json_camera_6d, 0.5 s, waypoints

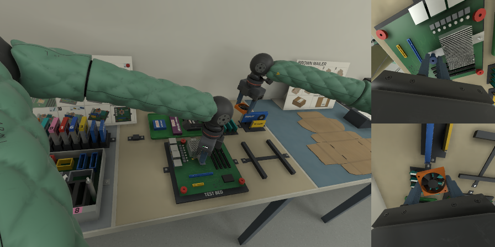R 276 -78 855, -14 76 63, 56 59 -59, 59. L 66 122 660, -14 76 63, 37 -55 75, 18. Base. Camera 1380, 14 -76 -64
{"right": {"position": [0.276, -0.078, 0.855], "rotation": [0.819, -0.274, 0.505, 0.557, 0.589, -0.585], "gripper": 0.059}, "left": {"position": [0.066, 0.122, 0.660], "rotation": [-0.920, -0.336, 0.202, 0.366, -0.553, 0.749], "gripper": 0.018}, "base": [0.000, 0.000, 0.000]}

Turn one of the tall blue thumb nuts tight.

{"right": {"position": [0.276, -0.078, 0.855], "rotation": [0.819, -0.273, 0.505, 0.557, 0.589, -0.585], "gripper": 0.053}, "left": {"position": [0.067, 0.121, 0.659], "rotation": [-0.064, -0.647, 0.760, 0.989, 0.063, 0.136], "gripper": 0.013}, "base": [0.000, 0.000, 0.000]}
